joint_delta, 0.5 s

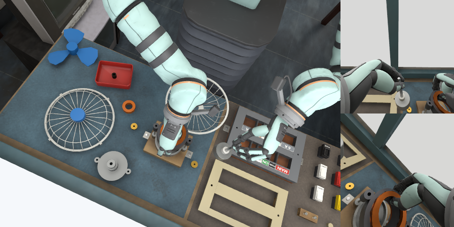R joints 89 27 -100 82 72 -70 115, 547 -16 128, -6 0 -100, 100 -5 -6, 9, tips 11 28 104, 20 49 105, 4 50 105. L joints 24 31 -17 120 49 -83 101, 509 134 237, 25 -65 -72, -93 -36 -1, 0, tips 14 -33 104, 20 -44 105, 6 -47 105. Torso joints 298. Base. Camera 714 -15 756, -38 -5 -93, -38 92 11

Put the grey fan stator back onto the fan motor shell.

R498500501494504504490491t508540474i496478488m500480488 L500500500501501499501500t501488496i499503499m499508496 B500500500
